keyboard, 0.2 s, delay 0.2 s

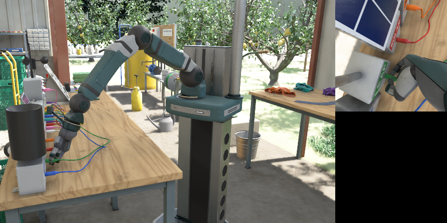R -415 450 975, -26 55 -79, -21 77 60, 0, tips 15 36 106, 18 57 108, 6 45 63. Base. Camera 482, 0 25 97, 100 -1 0

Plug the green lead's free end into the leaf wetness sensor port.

> a1 s1
